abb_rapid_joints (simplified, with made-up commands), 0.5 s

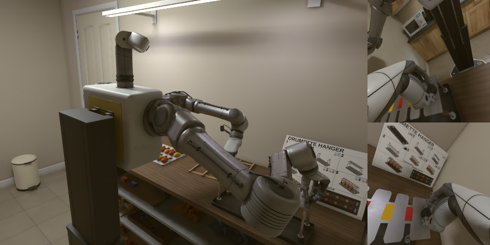R joints -25 71 12 122 41 -63 52, 446 -610 174, 0 0 -100, 90 -43 0, 18, tips 16 32 134, 27 66 135, 7 65 134, -11 46 60. L joints 88 -1 -76 69 121 -80 -85, 448 -241 175, 0 0 -100, 97 24 0, 16, tips 16 -35 133, 25 -71 135, 6 -63 134, -11 -46 60. Torso joints 874. Base. Camera -481 -765 691, 73 63 -27, 66 -75 2
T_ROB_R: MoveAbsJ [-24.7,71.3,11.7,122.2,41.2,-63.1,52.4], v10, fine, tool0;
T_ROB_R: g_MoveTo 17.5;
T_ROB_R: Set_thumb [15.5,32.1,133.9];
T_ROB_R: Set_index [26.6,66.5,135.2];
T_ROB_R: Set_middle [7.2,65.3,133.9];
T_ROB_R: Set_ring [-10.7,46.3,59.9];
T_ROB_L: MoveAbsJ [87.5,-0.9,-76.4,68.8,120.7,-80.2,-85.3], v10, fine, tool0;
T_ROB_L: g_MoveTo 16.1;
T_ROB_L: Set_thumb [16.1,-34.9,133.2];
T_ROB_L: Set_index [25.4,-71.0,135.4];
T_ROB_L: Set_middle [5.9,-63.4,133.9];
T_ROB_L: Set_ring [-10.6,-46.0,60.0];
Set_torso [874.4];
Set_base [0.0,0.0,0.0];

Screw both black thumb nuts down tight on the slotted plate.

T_ROB_R: MoveAbsJ [-20.2,69.2,8.4,123.4,34.7,-73.6,65.5], v40, fine, tool0;
T_ROB_R: g_MoveTo 2.5;
T_ROB_R: Set_thumb [18.6,62.2,121.9];
T_ROB_R: Set_index [23.2,52.5,130.3];
T_ROB_R: Set_middle [6.2,56.6,129.9];
T_ROB_R: Set_ring [-10.7,46.1,60.2];
T_ROB_L: MoveAbsJ [87.7,-0.6,-76.6,69.6,120.7,-80.6,-85.6], v10, fine, tool0;
T_ROB_L: g_MoveTo 1.1;
T_ROB_L: Set_thumb [16.0,-60.8,122.2];
T_ROB_L: Set_index [23.8,-53.5,129.9];
T_ROB_L: Set_middle [6.3,-57.7,130.8];
T_ROB_L: Set_ring [-10.6,-45.7,60.3];
